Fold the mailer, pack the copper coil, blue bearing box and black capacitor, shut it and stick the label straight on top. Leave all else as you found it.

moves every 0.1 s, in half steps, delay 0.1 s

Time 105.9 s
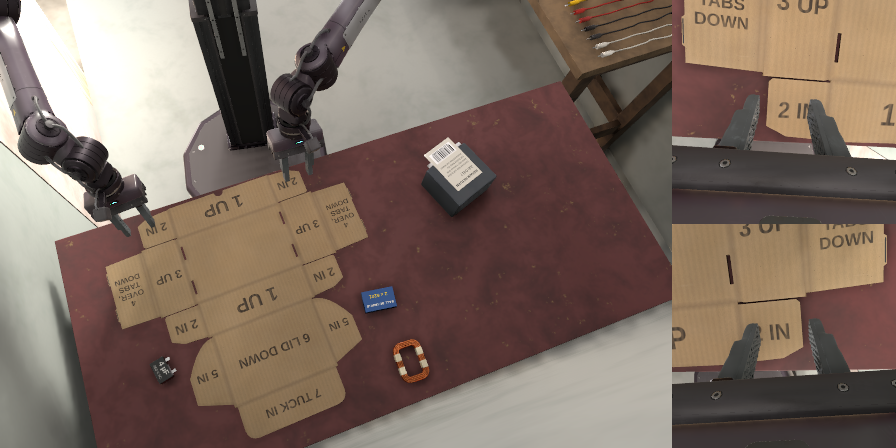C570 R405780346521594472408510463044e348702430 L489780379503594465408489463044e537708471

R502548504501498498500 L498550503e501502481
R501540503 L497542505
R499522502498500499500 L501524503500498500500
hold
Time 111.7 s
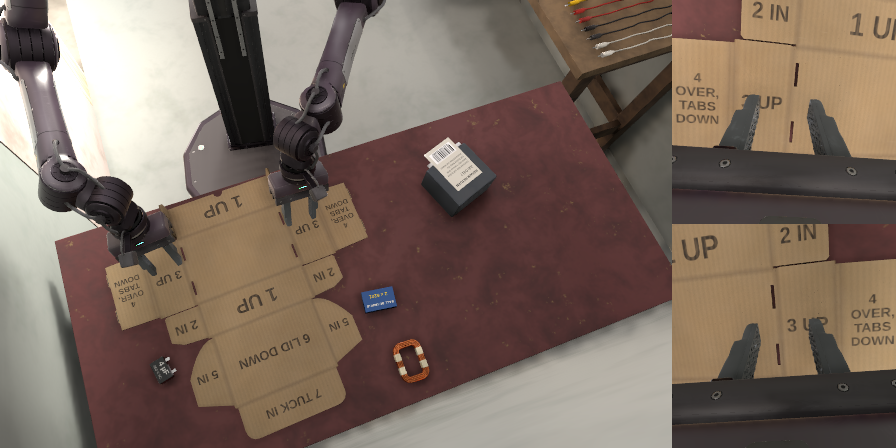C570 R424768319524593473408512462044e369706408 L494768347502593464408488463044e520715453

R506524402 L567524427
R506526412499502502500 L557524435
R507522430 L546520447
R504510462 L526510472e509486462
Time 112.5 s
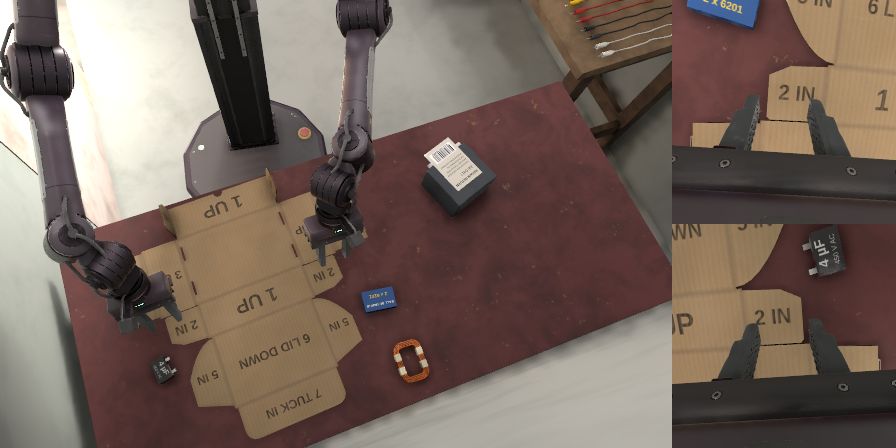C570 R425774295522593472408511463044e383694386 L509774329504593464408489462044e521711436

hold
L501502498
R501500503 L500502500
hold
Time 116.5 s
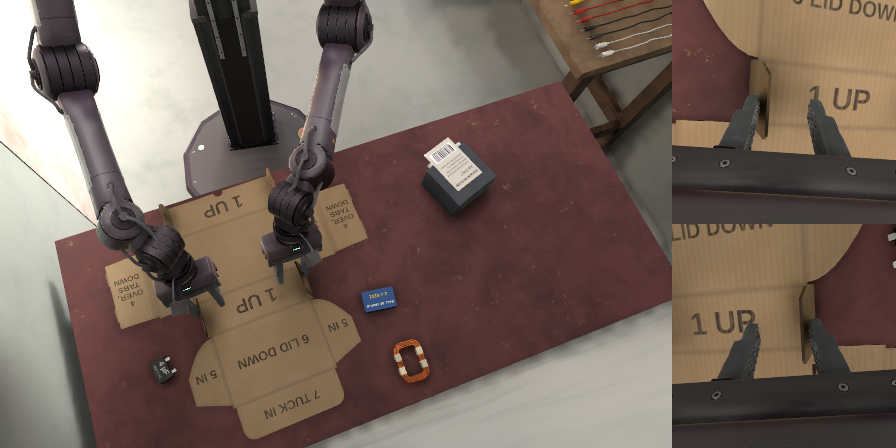C570 R447775303524593473408513462044e392699391 L487775319496592461409480463044e512709426

R544528520503500488500 L463522487486500531500
R535536516502500489500 L469532489487500530500
R524540511503500492500 L476538493490500525500
R513534509 L485534497
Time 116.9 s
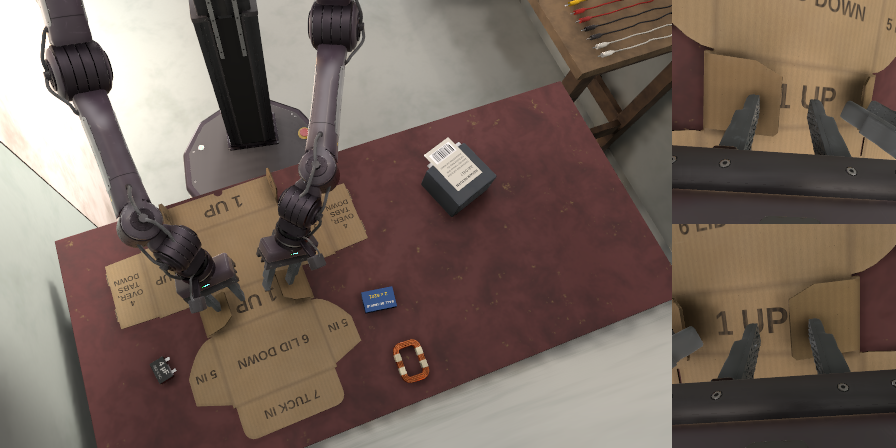C570 R456782307532592476410521463044e397700391 L479780316475585453417456466044e508710427

R505524506 L493526500498500503500
R502512504
L501506503
hold
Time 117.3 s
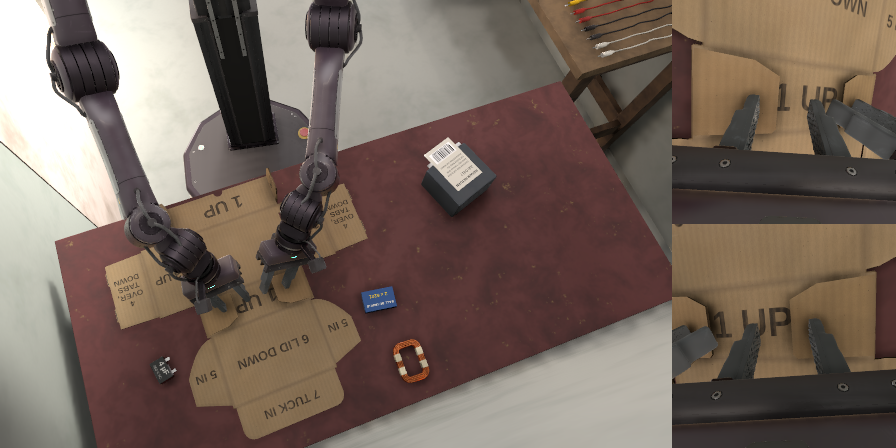C570 R458786307532591476410522463044e400698390 L478784315472583451418453467044e506709426

hold
B499500500
B490500499
B475500498
R495504514 B461499497
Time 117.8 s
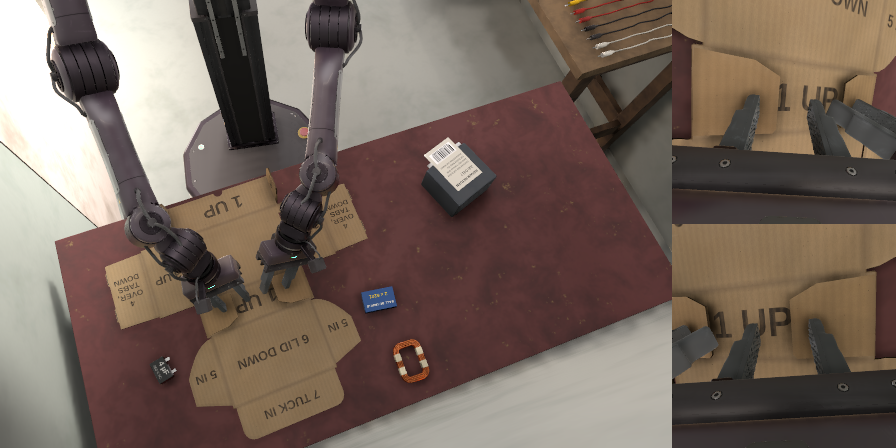C570 R458786307532591476410522463044e400698391 L478784315472583451418453467043e506709427

B453499497
B454499497
B465499498
L503506492 B482500499
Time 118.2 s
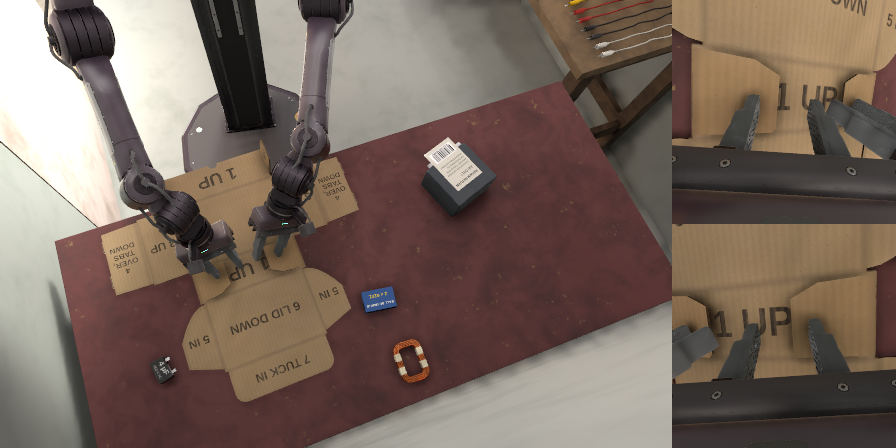C570 R452786328532591475410522463044e395699411 L472784336472583451418453468044e502709445

B493505499
B492515497
B485525494
B480529494
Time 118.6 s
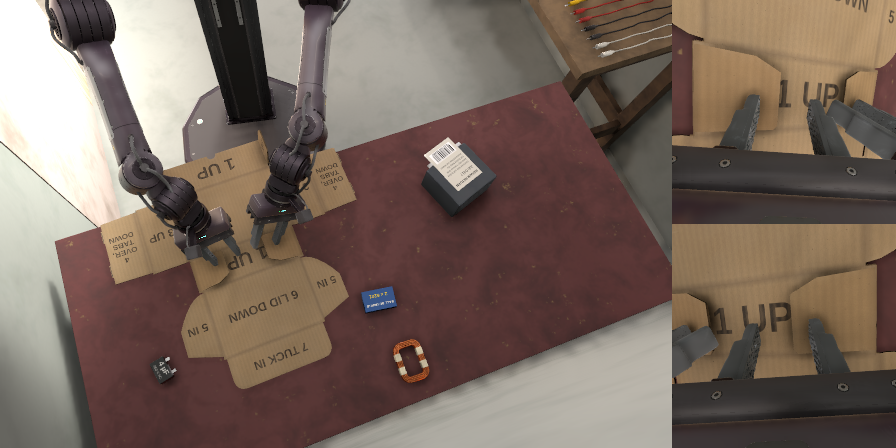C570 R452786332532591475409522465044e397697417 L472785340472583452417453468043e503708450

B482524496
B490512498
hold
hold
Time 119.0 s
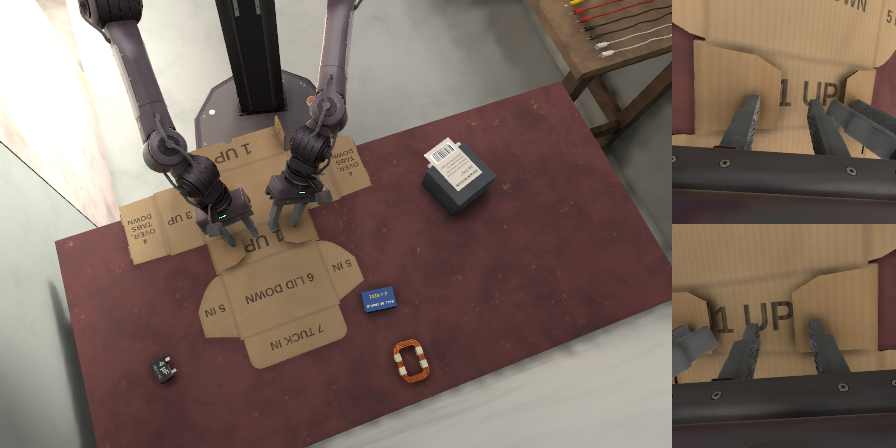C570 R461785344531592474409521465044e405698426 L481784351470582452417452470044e511709459

hold
hold
hold
hold
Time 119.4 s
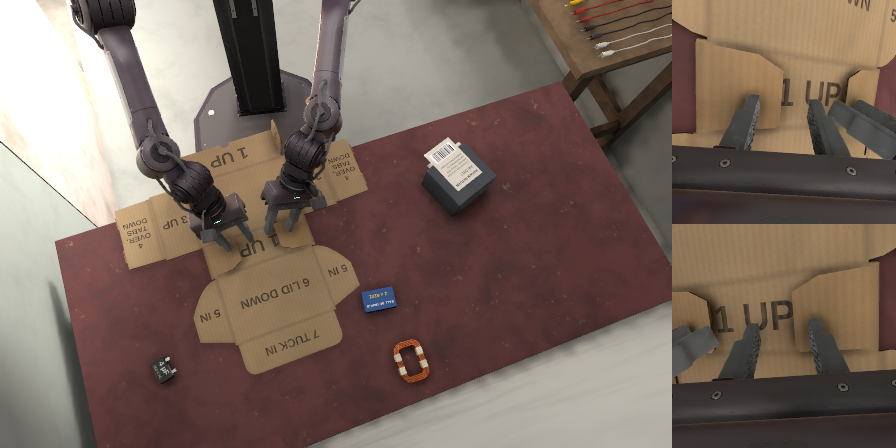C570 R458786340532591475409522466044e404698426 L478784348471583452417454469044e510709458

hold
hold
hold
R483460493501500503500 L504476501503498492500
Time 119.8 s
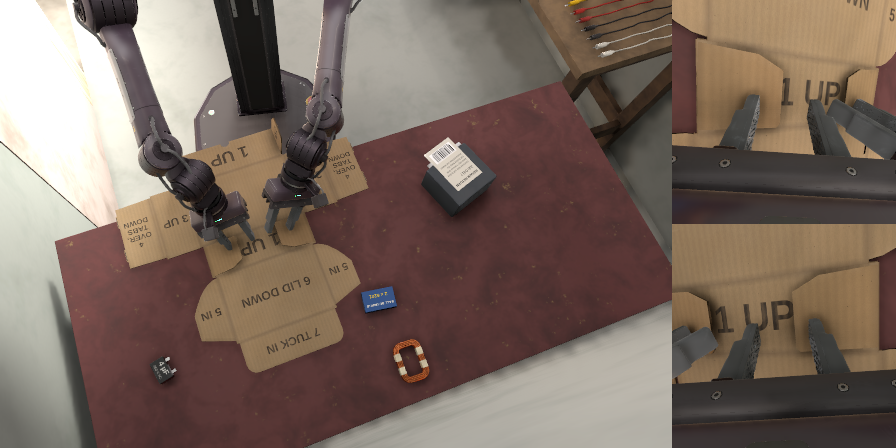C570 R458786341531591475409522466044e404698426 L479784349471583452417453470044e511709458

R466422489499498504497 L510452500506498487500
R453412505495500504500 L510442507506498487500
R444428529491506503489 L506446519505500489504
R430458546484514499500 L503450528503500488500
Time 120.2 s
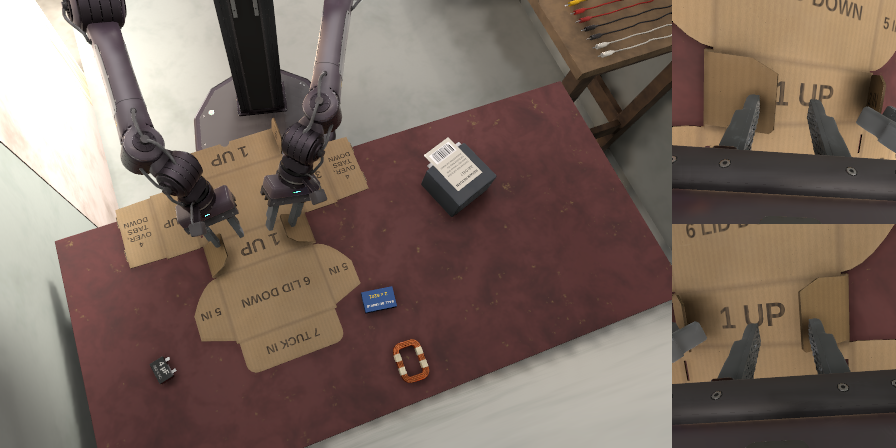C570 R452773340529592474408519465044e396701429 L480776349478586455414460467044e511710460

R420486554479518495481 L498454535503500488516
R415502558477520494500 L490470544503500488500
R415504558476520496491 L482486548502500487529
R415504558476520496500 L471500546503500485500
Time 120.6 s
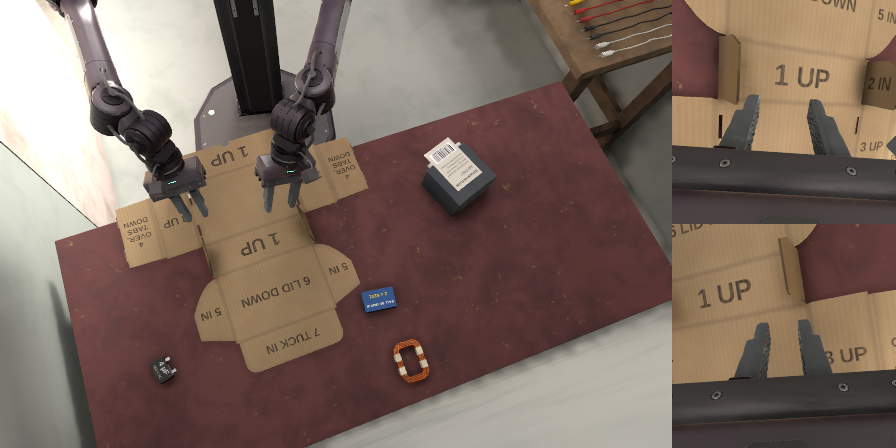C570 R435768351526586457405517475025e377709449 L480766356486589457411469466044e513712466

R417502557477520494493 L466510540504500483538
R417500557477520494500 L460516531504500483500
R417502555475520495492 L454520525504500483534
R416514552475520495500 L454522522506500485500
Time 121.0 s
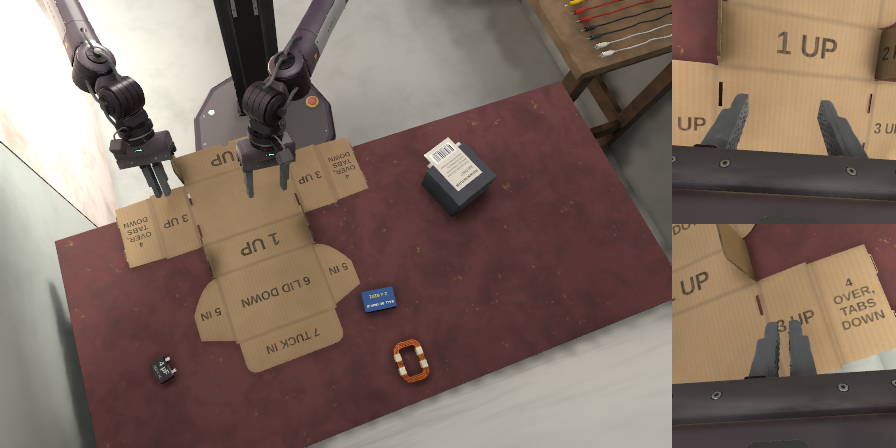C570 R416768363522577440402517487008e358706471 L472767365497591460408482465071e515712467

R418528546473522496500 L453524519506498485513
R429550529473524496500 L455528516506498485500
R442574514473524496500 L461532515505500486500
R452586503473522496500 L473542511502500489500
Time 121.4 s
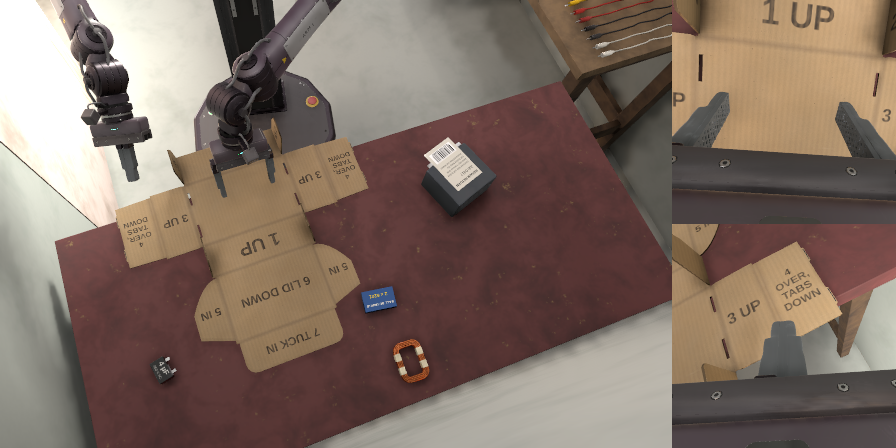C570 R398774372513562423402519499000e353701486 L461773369509593464407495464098e511710460

R459588496475520498500 L486552507
R473582479479518498500 L495550504501500498500
R491570460484514499500 L499544504
R509548451 L502538501
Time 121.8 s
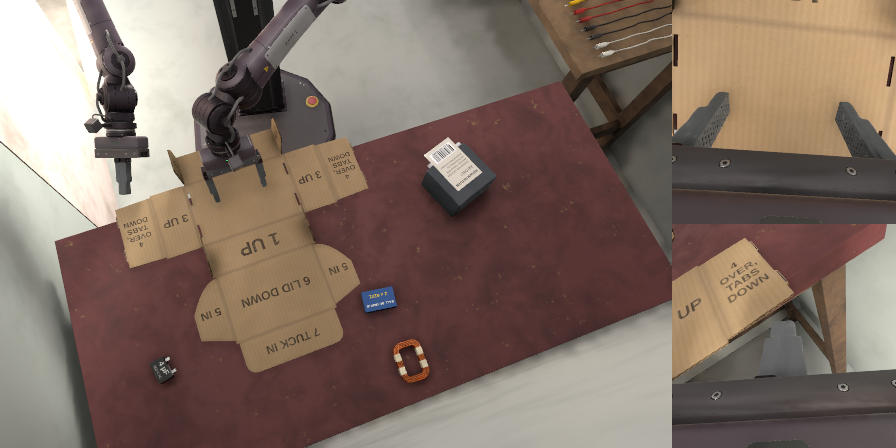C570 R388793370501547412403523510000e367710484 L457783370514593465407501464098e505708456

R517528454 L502532501
R511512473 L501524503
R503504495 L499518504
L503516507500500500503
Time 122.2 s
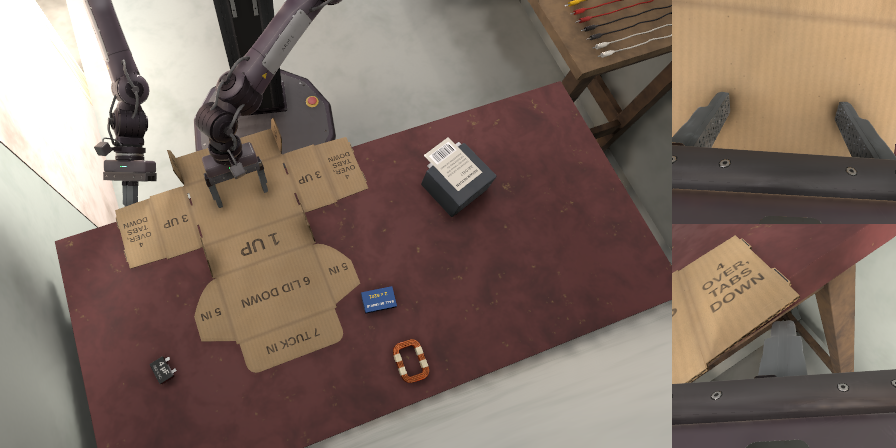C570 R391799360499544410404523512000e377714473 L457789370514593465407500464097e503707455

hold
hold
R503502499
hold
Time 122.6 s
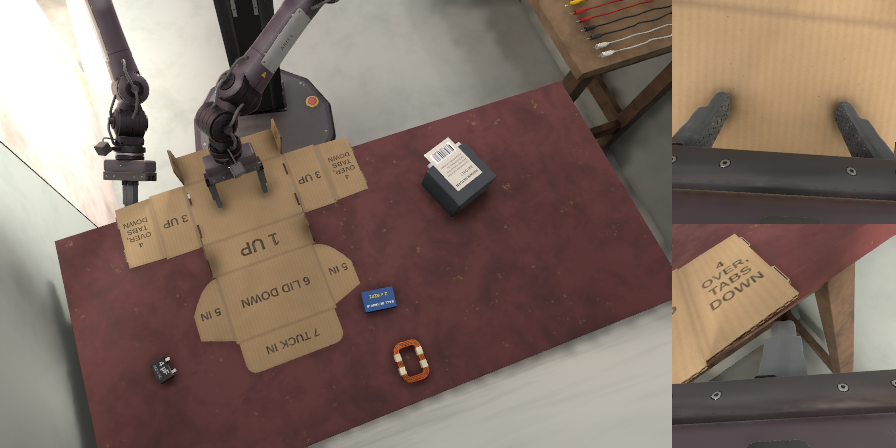C570 R390800361499544410404523512000e377714473 L457789370514592464407500464098e502707455

L504518505
hold
hold
hold
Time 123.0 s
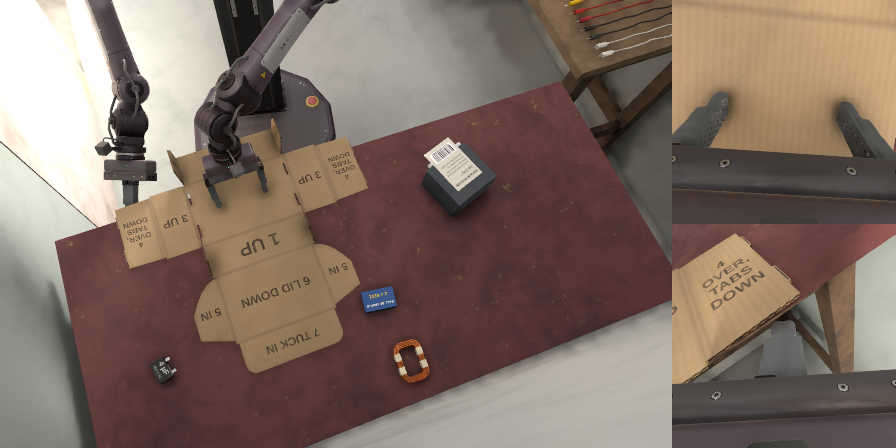C570 R391800361499544410404523513000e377714473 L457789370514592464407500464100e502707455

hold
hold
R499502497
hold
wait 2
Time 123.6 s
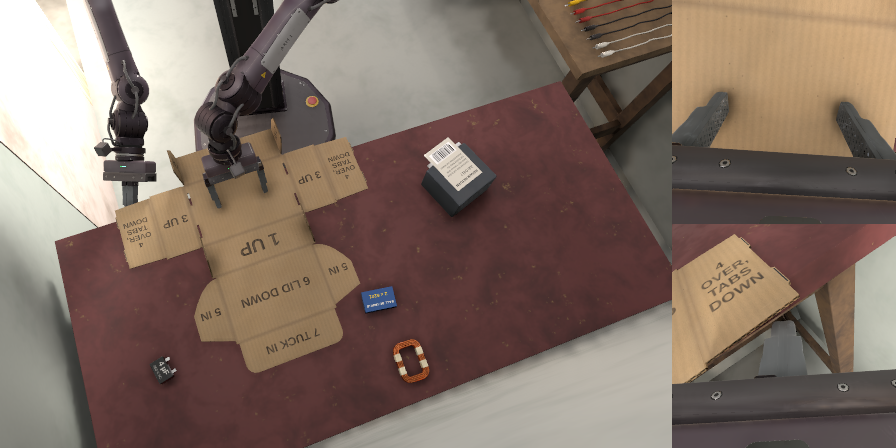C570 R390800360499544410404523512000e377714473 L457789370514592465407500464100e502707455

R505476503
R507446504500498500500e457486531
R508430506500494500500e443480534
R515426506500488500500
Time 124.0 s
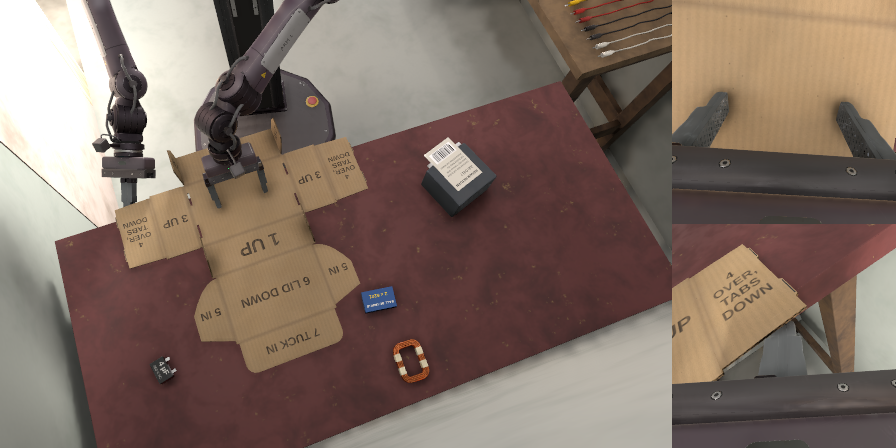C570 R391794361499544410403523512000e373713476 L457789370514593465407500464100e502707455

R528426509498486499500
R538428511498488499500
R549432514500488500500
R556438514499486502500
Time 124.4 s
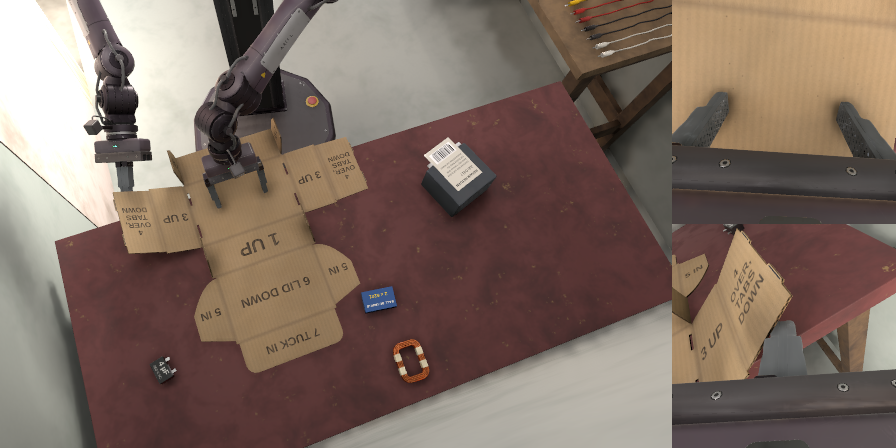C570 R396777363507544411403524504000e362708483 L457789370514592464407500464100e502707455

R561444513497486501500
R566448513498488499500
R571458517500488500500e496496502
R568466524500488500500e496498502
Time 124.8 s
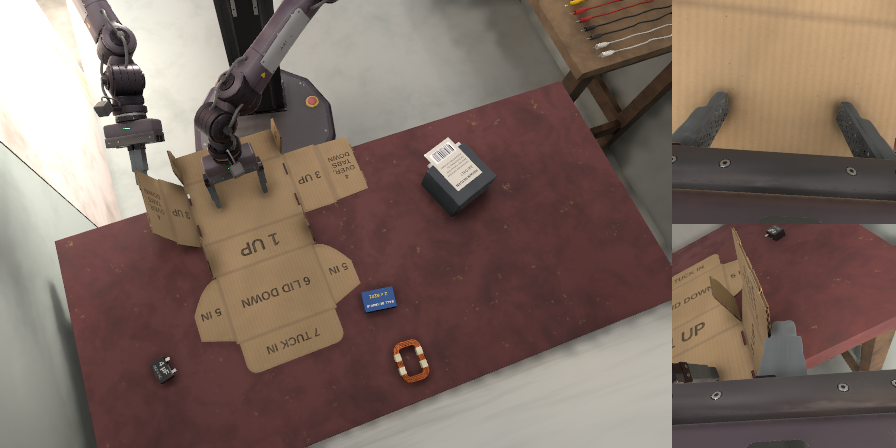C570 R409764367516544412403523494000e359706486 L457789369514592464407500464100e502707455

R540466541e485488521
R509468557
R498482542500498500500
R498496513
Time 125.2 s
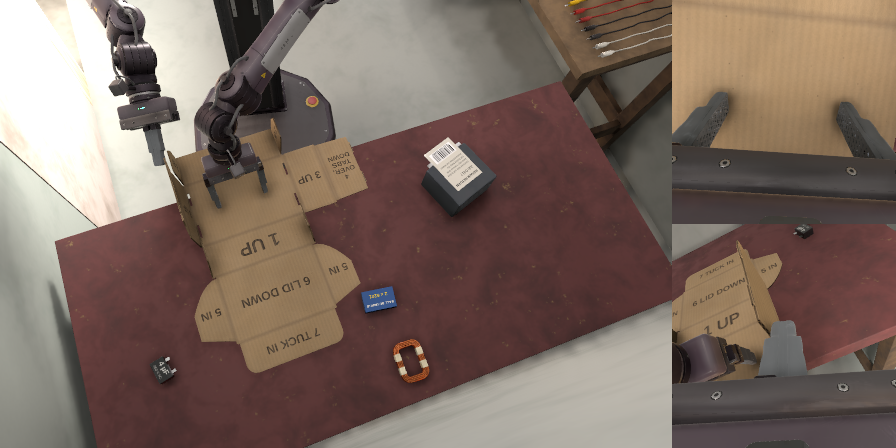C570 R418756375521544413403523489000e356703491 L457789369514593465407500464100e502707455

hold
hold
R502502501
hold
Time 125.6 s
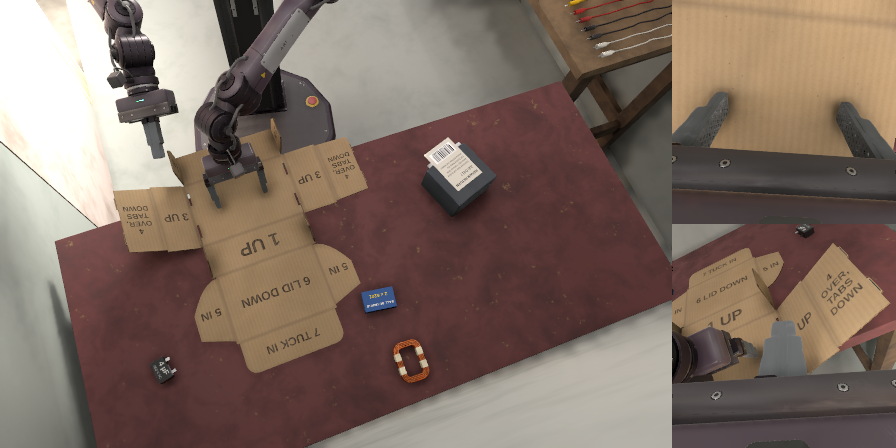C570 R418755377522544413404523488000e355702492 L457789369514592465407500464100e502707455

R501502503
R501502503
hold
hold
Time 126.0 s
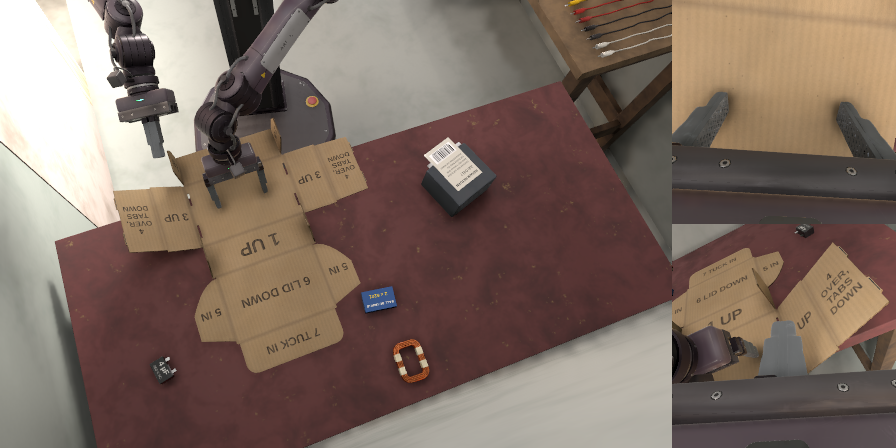C570 R417755377522544413404523488000e355702492 L457789369514592465407500464100e502707455

R499498504 L510474514
R500492507 L517432521502502501493e555516523
R500486510 L524408526496502502500
R505486511502500501524 L536418539492502504476
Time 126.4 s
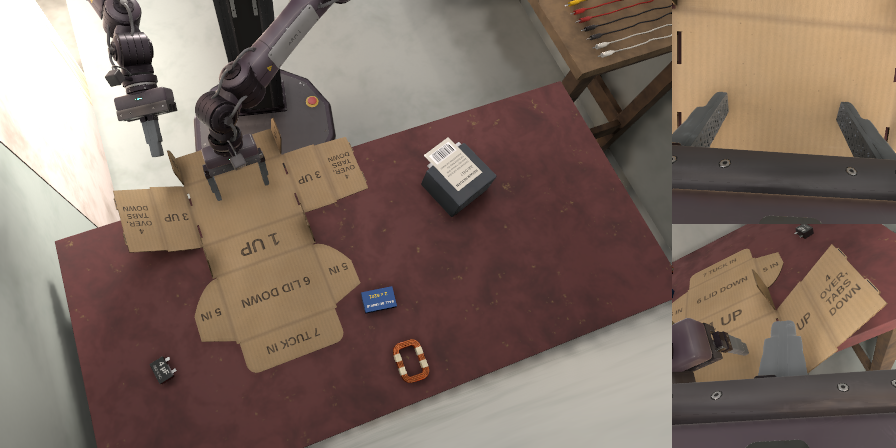C570 R417754378522544413404524488000e354701493 L459780372513593465406500465100e508709457

R525494510513492509500 L552438552487502505500
R545506509528484519540 L565456561484504506469
R554510505536482522540 L570466564483504508500
R560512504538482523540 L570470564480504508476
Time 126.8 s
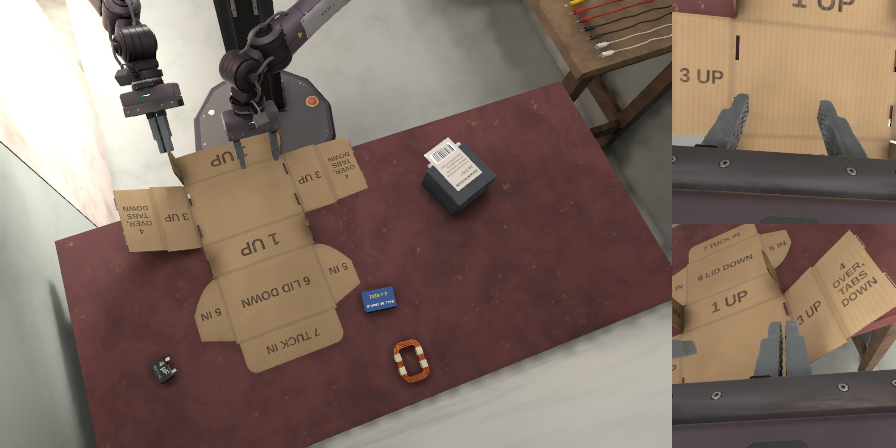C570 R423753379523558422403516484010e353701490 L470767383508589455406492467060e527711470

R567522497538482523540 L568478568477506509500
R573534489536484522540 L564492570475506512470
R580544479533486520538 L559510569472508512500
R584552472529486517537 L555526569469508513475
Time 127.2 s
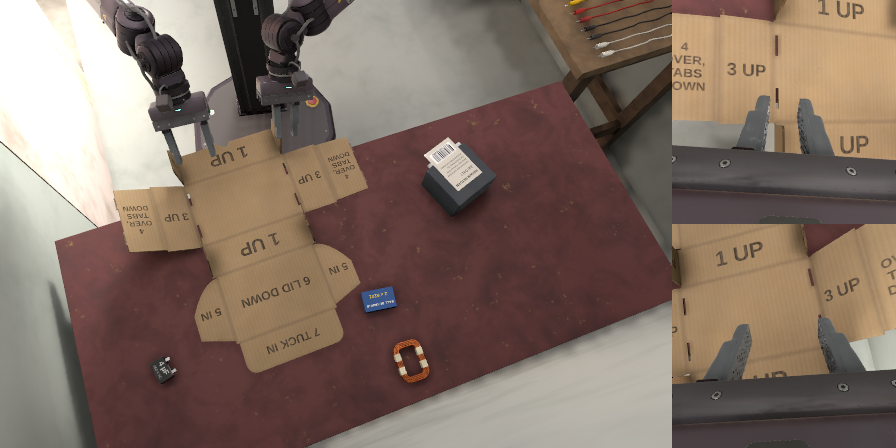C570 R439759377520580444404506474068e364709477 L484763398499580440406479474018e552703483

R582556469528486516500 L552540562469506513500
R575562471524488514510 L549552555470506511500
R550578483516492508500 L543566544473508511500
R522592493509496504500 L536578532476508510500
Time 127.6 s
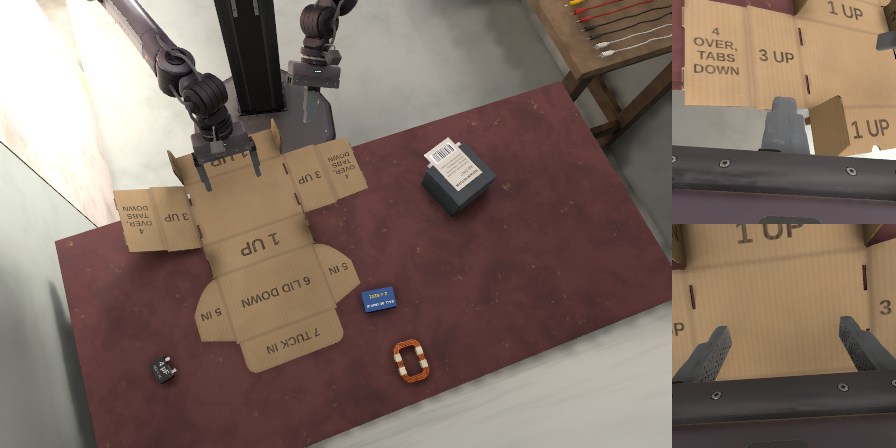C570 R456772370514592462406500466100e387715460 L496773410488564424407466485000e564693493

R503586499 L531584526476506510500
R496568502 L530584520477504509500e462536503
R495544504 L532578500480504508500
R497524501 L535568473486504507500
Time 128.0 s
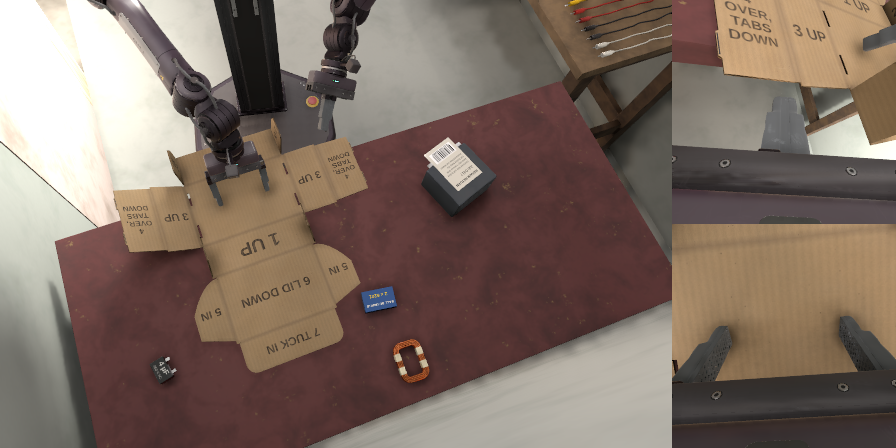C570 R458789370513593465406500465100e393714455 L504791415481549415410457496000e559698496

R497520501 L531550458493502503500
R497526501 L524530454
L513514470
hold
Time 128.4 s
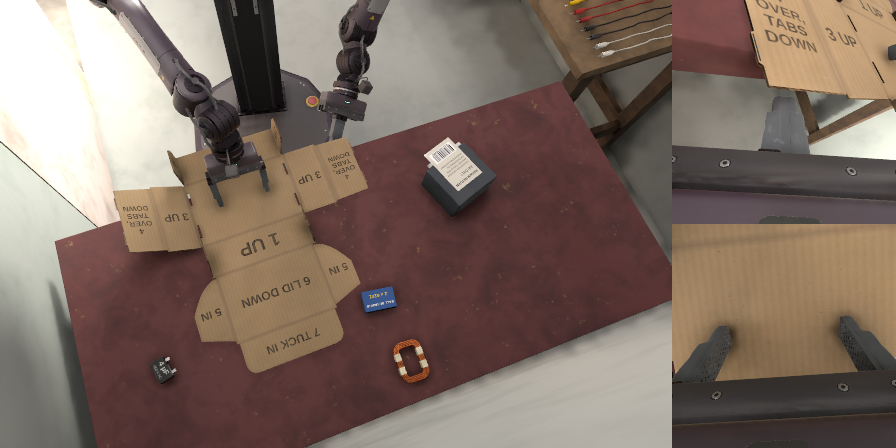C570 R458789370513592464406500465099e393714454 L509800407478543413411455500000e550704492

L501504498
hold
L499498497
L498476496500496500500
L497450493500492500500
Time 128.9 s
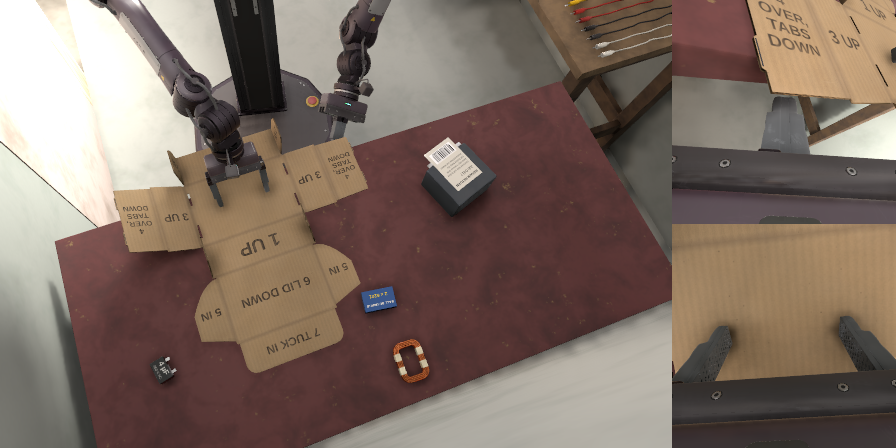C570 R458789370513593465406500465099e393714454 L510799407479544413411455500000e551704492

L491434492502488501500e539470507
L485426490500482500500e530476506
L476426486500480500500
L466430482500480500500
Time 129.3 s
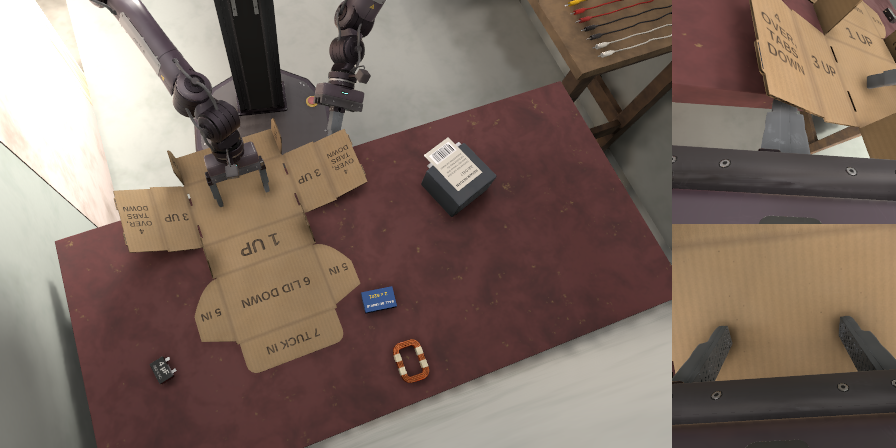C570 R458789370513593465406500465099e393714454 L508785405487544411411455491000e557699494

L460434477500482500500
L455440474500482500500
L451446469498480499500
L446452468498480499500
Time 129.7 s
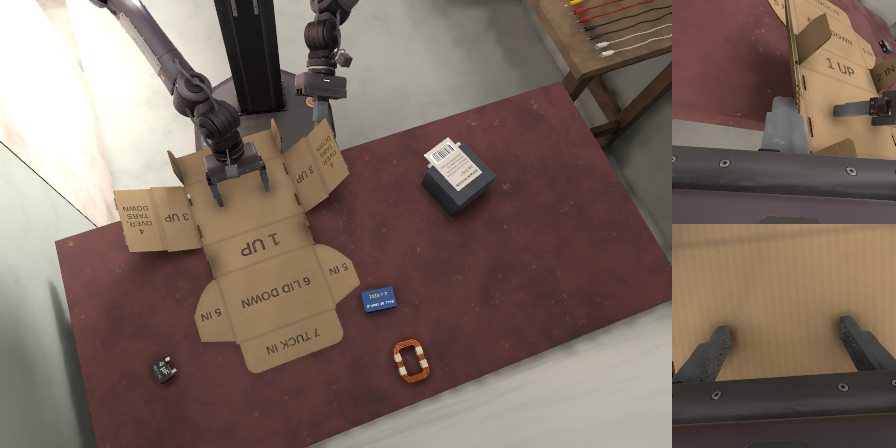C570 R458789370513593465406500465099e393714454 L500770402500545410413455478000e555701494

L440460467500480500500e434542477
L440466474500482500500e426540474
L453468509500488500500
L472470541500494500500
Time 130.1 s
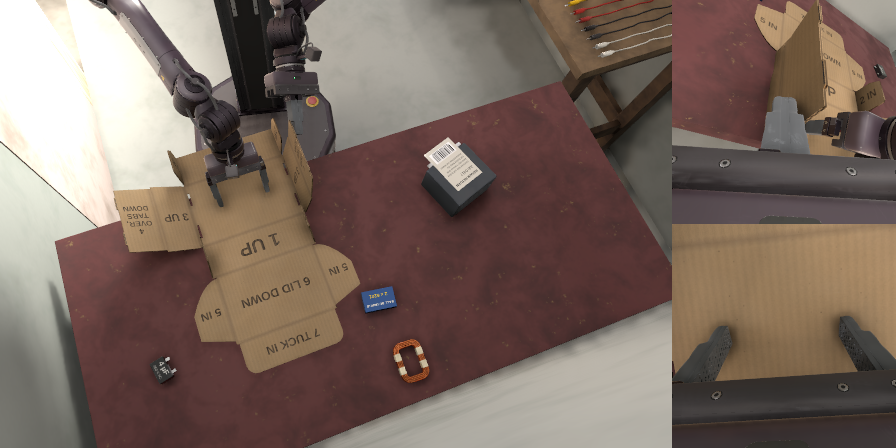C570 R458789370513593465406500465099e393714454 L487760395513544411417456465000e541710490

L490482537e490504529
L499496512
hold
hold
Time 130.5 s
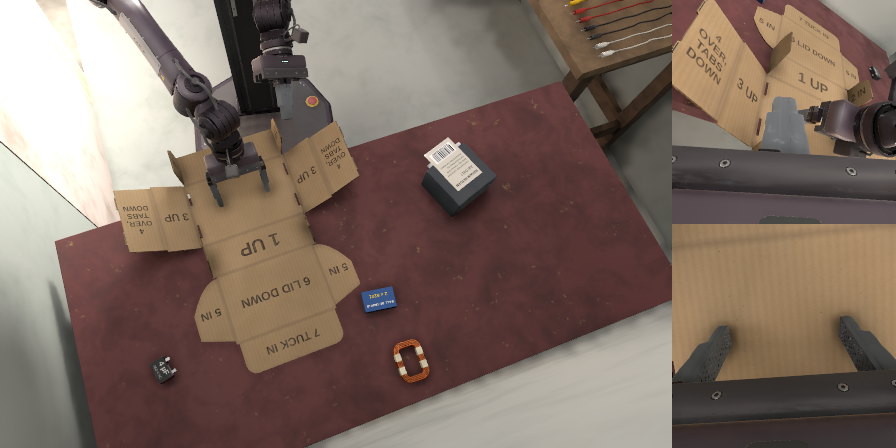C570 R458789370513592464406500465099e393714454 L484756402516544412418456463000e537711495

hold
hold
L499504497
hold
hold
L499502497
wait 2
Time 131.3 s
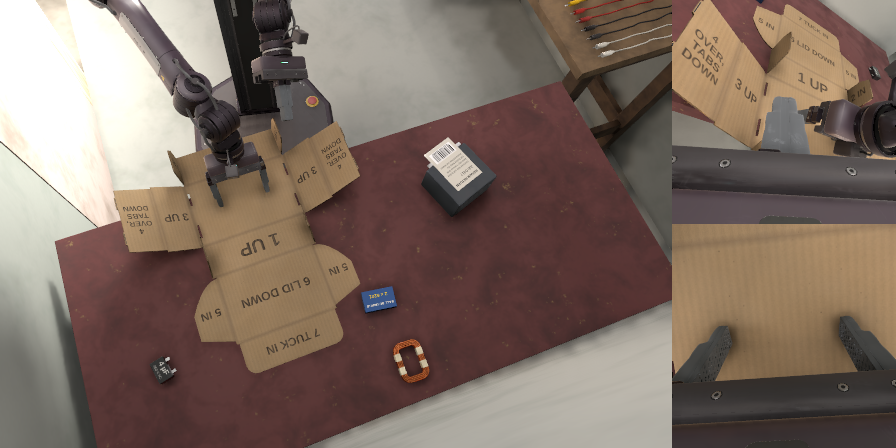C570 R458789370513593465406500465099e393714454 L483756401516544412418456463000e537711494

L508498474497522476512
L517492451495546451524
L522492443494554441500
L520494446494554441536
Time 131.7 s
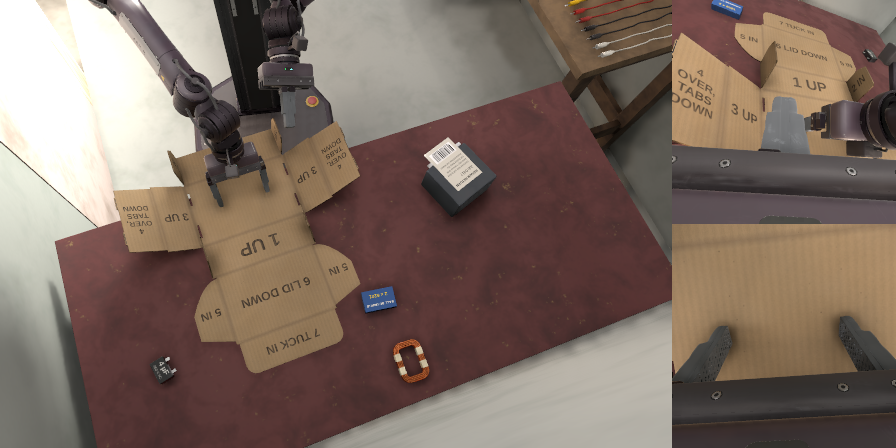C570 R458789370513592464406500465099e393714454 L486754395506539408404477484003e544708491

L517492446493554442500e570446454
L517492446493554442523
L520494446491552443500
L518494445488552443510
